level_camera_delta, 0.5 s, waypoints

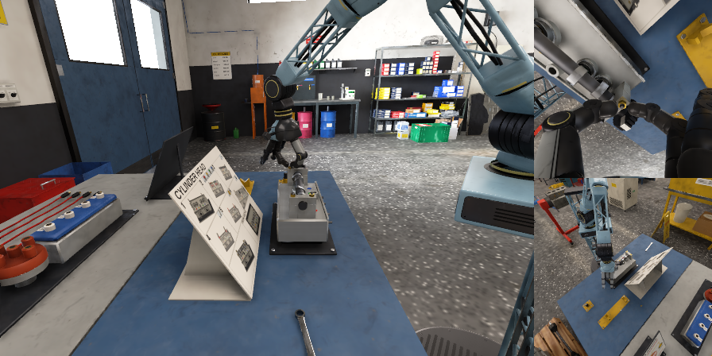R 74 294 955, 11 99 3, -64 5 76, 14, tips 0 -20 157, 30 122 159, 0 18 161, -30 123 159. Base. Camera 465, -1 33 94, 100 3 0

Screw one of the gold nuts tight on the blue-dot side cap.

R500500500500501500488t500504500i500502498m500493498r500502498 B500500500
